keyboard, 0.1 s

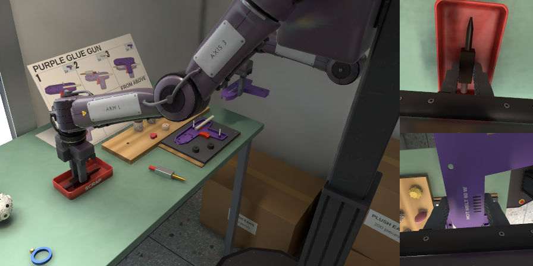R 154 572 1166, 0 100 0, 83 0 -56, 52. L -296 673 778, 0 100 0, 78 0 -62, 21. Base. Camera 705, 3 55 84, 100 -6 0

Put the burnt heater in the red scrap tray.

R> x10 L> x9
